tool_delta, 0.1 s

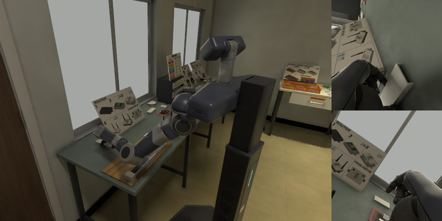R 140 552 1441, -52 84 11, -78 -53 33, 38, tips 15 10 124, 15 83 125, 6 44 74, -10 40 66, -22 39 59. L -396 756 1106, -52 80 29, -48 0 -88, 23, tips 15 -20 124, 15 -72 125, 6 -44 70, -10 -40 62, -21 -39 56. Base. Camera 1530, 1 41 91, 100 -3 0

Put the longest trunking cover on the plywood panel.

R500500500500500500499t500500500i500500500m500500500l500500500 L494500492500500500486t503474493i504527492m500500497r500500497l501501499 B500500500
